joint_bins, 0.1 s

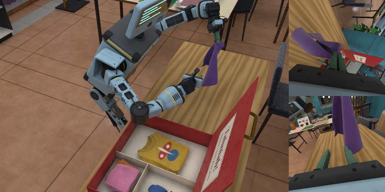R joints 104 37 -76 103 -54 35 -47, 503 33 1023, 0 96 -29, 100 0 -1, 44. L joints 135 49 -72 97 -75 74 92, 567 172 1199, 44 -55 -71, 44 -55 71, 3. Torso joints 383. Base. Camera 793 -1297 2056, -32 67 -67, 90 44 0

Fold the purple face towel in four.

130 123 127 125 131 127 127 102 129 128 127 130 125 127 134 5 128 128 128 128
